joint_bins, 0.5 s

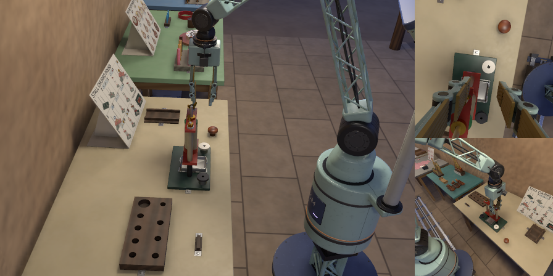R joints 35 17 114 1 49 70, 537 -349 289, 1 1 -100, -96 27 -1, 52. Torso joints 26. Base. Camera 932 1166 1185, -22 -79 -57, -97 24 4

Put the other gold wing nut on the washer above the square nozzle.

111 124 135 128 125 145 75 128 128 128 128
